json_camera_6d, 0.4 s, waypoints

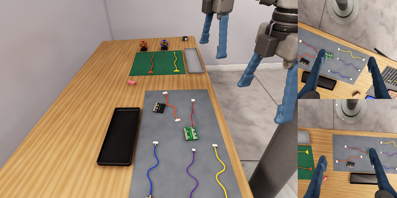R 222 -182 615, 8 79 61, 15 60 -79, 124. L 266 -2 415, 8 79 61, 15 60 -79, 124. Camera 501, -8 -79 -61
{"right": {"position": [0.222, -0.182, 0.615], "rotation": [0.985, -0.157, 0.067, 0.149, 0.595, -0.790], "gripper": 0.124}, "left": {"position": [0.266, -0.002, 0.415], "rotation": [0.985, -0.160, 0.071, 0.154, 0.597, -0.787], "gripper": 0.124}}

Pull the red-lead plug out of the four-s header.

{"right": {"position": [0.216, -0.169, 0.616], "rotation": [0.989, -0.149, -0.023, 0.065, 0.559, -0.826], "gripper": 0.084}, "left": {"position": [0.257, 0.002, 0.422], "rotation": [0.969, -0.207, 0.133, 0.231, 0.582, -0.780], "gripper": 0.084}}
